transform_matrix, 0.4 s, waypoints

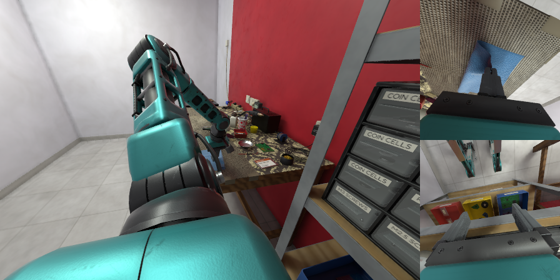R 346 27 873, 0 0 -100, 0 100 0, 94. L 201 644 793, -3 26 -97, -99 -14 0, 2. Camera 59 90 1164, 19 88 -43, 98 -21 0
right matrix: -1.000 0.000 0.000 0.346 0.000 1.000 0.000 0.027 0.000 0.000 -1.000 0.873; gripper: 0.094
left matrix: 0.134 -0.990 -0.034 0.201 -0.957 -0.138 0.256 0.644 -0.258 -0.002 -0.966 0.793; gripper: 0.002

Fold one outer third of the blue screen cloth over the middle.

right matrix: -1.000 0.000 0.000 0.346 0.000 1.000 0.000 0.027 0.000 0.000 -1.000 0.872
left matrix: 0.178 -0.984 -0.034 0.209 -0.968 -0.181 0.174 0.637 -0.178 0.002 -0.984 0.788; gripper: 0.000
